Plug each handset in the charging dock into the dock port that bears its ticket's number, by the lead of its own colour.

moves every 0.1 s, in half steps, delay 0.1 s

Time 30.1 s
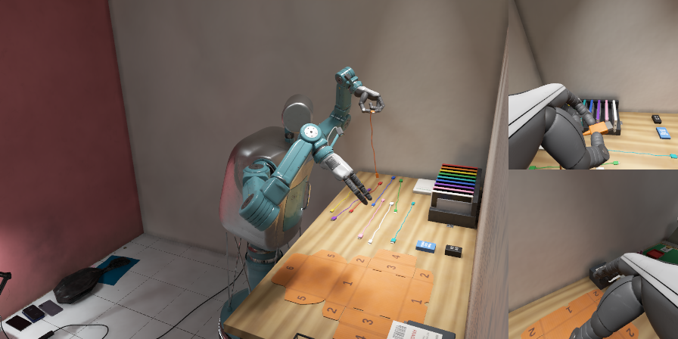C520 R573624535561579506509500400096t515488623i521606624m504606625e498629519 L622600685495579439400500509005t518468606i518441608m506456567e601623759

hold
R500500500
hold
hold
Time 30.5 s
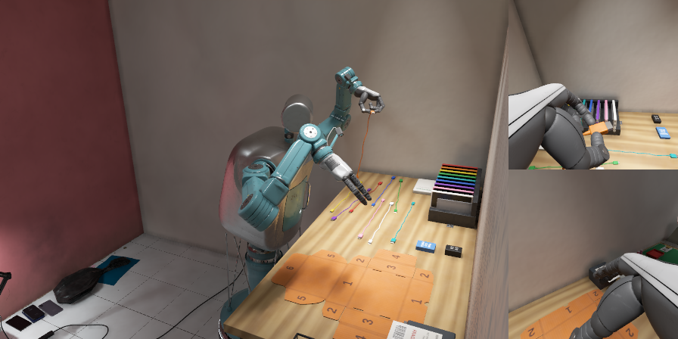C520 R573624535561579506509500400096t515488623i521606624m504606625e497629519 L622600685495579439400500509005t518468606i518441608m506456567e601623759

hold
L504526488
L508554477
L516576474
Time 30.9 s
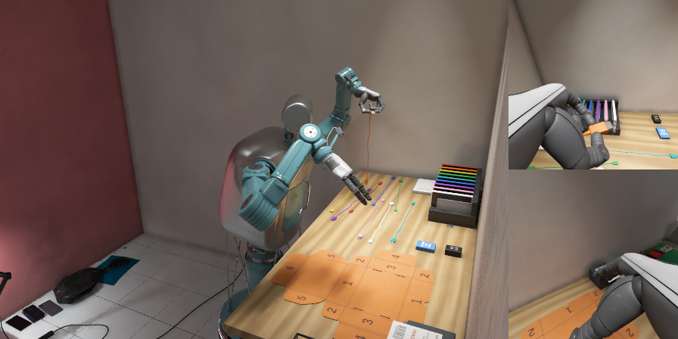C520 R573623535561579506509500400096t515488623i521606624m504606625e497629519 L622604684495579439400500509005t518468606i518441608m506456567e599625761

L524588481
L540600501
L557602521500496500500
L568590543500484500500m500500501e429526535
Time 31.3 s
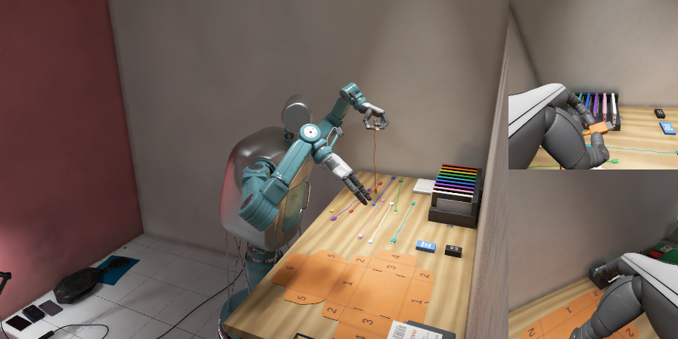C520 R573623535561579506509500400096t515488623i521606624m504606625e497629519 L629623682495579439400500508005t518468606i518441608m506456567e585632769

L572576556500474500500t500498499i501504498e442518524
L572566561498466499500m500500499e453510516
L572564556500460500500t500497499e469504511
L570562551501458498500m500500498e486502504
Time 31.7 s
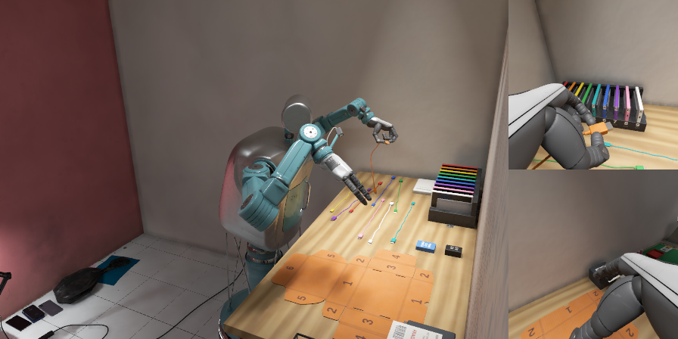C520 R573623535561579506509500400096t515488623i521606624m504606625e497629519 L642638691504579439400500493004t518468606i518441608m506456568e577634772

L572562547501458498500m500500498e501498498
L574562544500458500500
L575564542500458500500
L576566540501458498500
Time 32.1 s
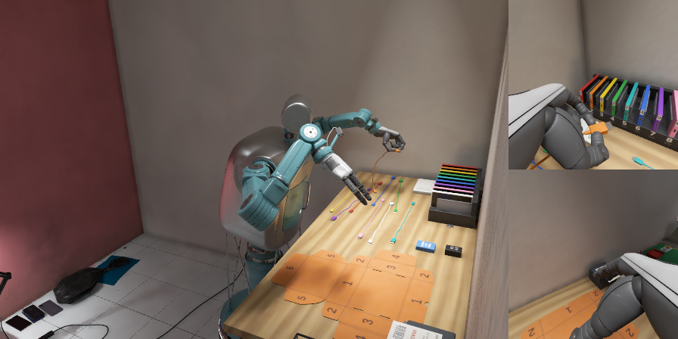C520 R573623535561579506509500400096t515488623i521606624m504606625e497629519 L658651702522579443407500464004t518468606i518441608m506456565e576634772

L578566541501458498500
L579566539500460500500
L582568537500462500500
L581570534501462498500
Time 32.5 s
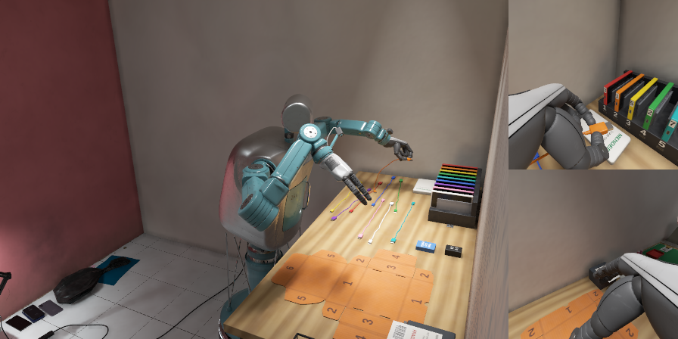C520 R573623535561579506509500400096t515488623i521606624m504606625e497629519 L677667712539579453423499436004t518468606i518441608m506456565e587633768

L581572531499462497500
L579572526499464497500
L575570521500468500500
L566564512500474500500
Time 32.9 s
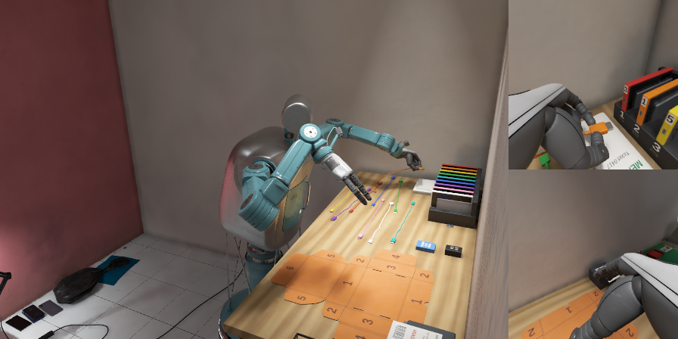C520 R573623535561579506509500400096t515488623i521606624m504606625e497629519 L691680718549579462439500421004t518468606i518441608m506456565e597635763

L558556506501482498500
L547548500501488498500
L536542496
L523528494
